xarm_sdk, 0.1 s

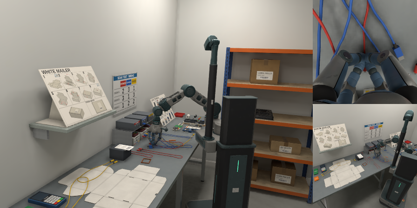R 179 520 21, 5 7 -100, -12 99 7, 0, tips 0 -8 157, 8 0 158, 0 10 158, -10 0 159. Base. Camera -1760 816 731, 97 -15 -20, -15 -99 3
arm.set_servo_cartesian([179.1, 520.3, 21.4, 176.3, 3.2, -173.1])
arm.set_gripper_position(0)
arm.move_thumb(0.0, -8.0, 157.0)
arm.move_index(8.5, 0.0, 157.5)
arm.move_middle(0.0, 9.9, 158.2)
arm.move_ring(-9.5, 0.0, 158.9)
base.move(0.0, 0.0, 0.0)

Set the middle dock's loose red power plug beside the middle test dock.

arm.set_servo_cartesian([178.4, 519.8, 25.2, 176.3, 3.2, -173.1])
arm.move_thumb(0.0, 27.9, 126.0)
arm.move_index(-40.5, 0.0, 105.0)
arm.move_middle(0.0, -41.0, 105.3)
arm.move_ring(42.3, 0.0, 103.9)
